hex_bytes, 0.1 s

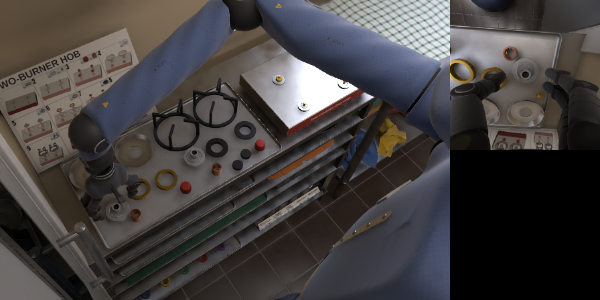R -259 1155 538, 0 100 0, -83 0 -56, 77, tips 0 -51 178, 15 49 179, -15 49 179. Base. Camera 1229, 4 85 53, 100 -4 0

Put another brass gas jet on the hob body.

8008008008008008001548007917EA8008C47E88008B97E8800800800
